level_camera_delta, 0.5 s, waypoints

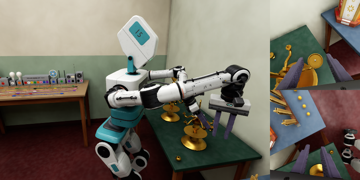R 362 385 543, 3 100 7, -90 -1 43, 32. L 450 509 827, 63 77 -11, -19 2 -98, 68. Base. Camera 741, 1 34 94, 100 -2 0

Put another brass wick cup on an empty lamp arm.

L475425505 B498500500
